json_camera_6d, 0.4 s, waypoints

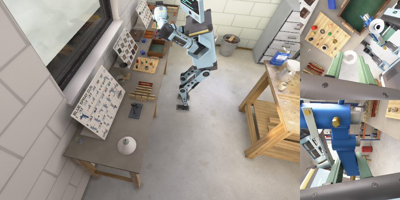R 187 -686 1825, -11 83 -54, -24 51 83, 28. L 83 -742 1667, 0 61 80, 97 -18 14, 32. Base. Camera 2079, 1 -61 -79
{"right": {"position": [0.187, -0.686, 1.825], "rotation": [-0.964, -0.219, -0.149, -0.243, 0.507, 0.827], "gripper": 0.028}, "left": {"position": [0.083, -0.742, 1.667], "rotation": [-0.233, -0.774, 0.589, 0.972, -0.185, 0.142], "gripper": 0.032}, "base": [0.000, 0.000, 0.000]}

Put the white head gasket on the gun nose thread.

{"right": {"position": [0.187, -0.686, 1.825], "rotation": [-0.963, -0.223, -0.152, -0.248, 0.506, 0.826], "gripper": 0.000}, "left": {"position": [0.104, -0.820, 1.697], "rotation": [-0.185, -0.784, 0.593, 0.983, -0.142, 0.119], "gripper": 0.027}, "base": [0.000, 0.000, 0.000]}
